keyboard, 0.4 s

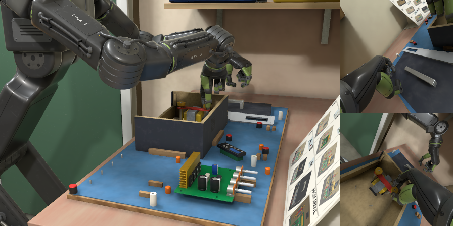R 110 298 1081, -1 100 0, 1 0 100, 15, tips 14 32 124, 24 61 126, 6 63 125, -10 40 63, -21 39 57. L 245 304 1307, 11 98 -13, -67 17 72, 11, tips 18 -28 106, 18 -66 108, 6 -43 74, -10 -40 66, -22 -39 60. Base. Camera 390, 0 29 96, 100 1 0

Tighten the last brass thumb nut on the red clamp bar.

R> r1 w1 e41 x14 middle 0 -1 0 ring 0 0 -3 little 0 0 -2
